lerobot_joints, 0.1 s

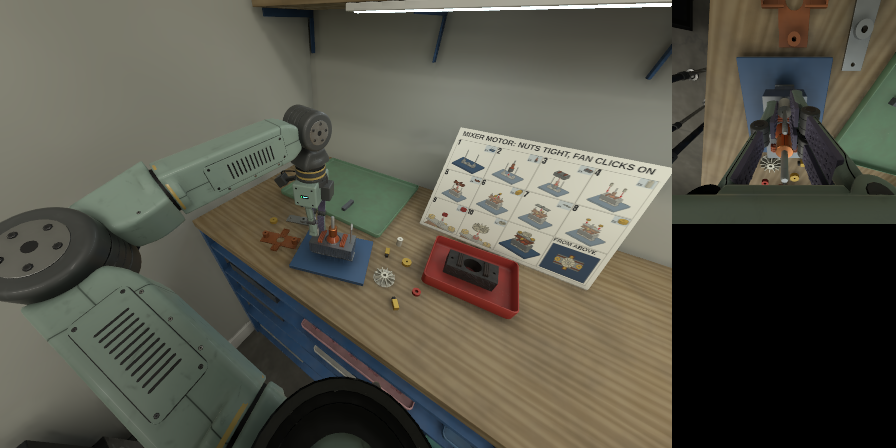R joints -69 109 76 110 68 96 -120, 658 80 960, 0 0 -100, 97 -24 0, 13. Torso joints 612. Base. Head 3 42. Camera 239 4 1349, 74 4 -67, 5 -100 0
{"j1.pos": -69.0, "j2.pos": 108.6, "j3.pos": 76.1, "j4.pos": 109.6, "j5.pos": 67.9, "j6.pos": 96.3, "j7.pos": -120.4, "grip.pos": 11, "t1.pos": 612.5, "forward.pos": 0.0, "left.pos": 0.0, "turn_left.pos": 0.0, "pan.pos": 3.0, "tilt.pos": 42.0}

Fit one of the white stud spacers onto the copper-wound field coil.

{"j1.pos": -69.0, "j2.pos": 108.3, "j3.pos": 76.5, "j4.pos": 109.9, "j5.pos": 68.2, "j6.pos": 95.9, "j7.pos": -120.5, "grip.pos": 6, "t1.pos": 612.5, "forward.pos": -0.1, "left.pos": 0.0, "turn_left.pos": 0.0, "pan.pos": 3.0, "tilt.pos": 41.9}
